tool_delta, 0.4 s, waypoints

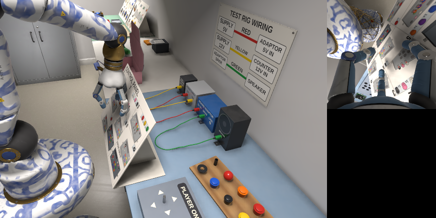R -175 460 635, -14 99 -5, 94 15 31, 81, tips 0 -26 147, 52 30 147, -52 30 147. Base. Camera 669, 2 60 80, 100 -4 0

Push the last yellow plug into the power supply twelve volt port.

R500479595500500500501t500500499i500500500m499501500 B500500500
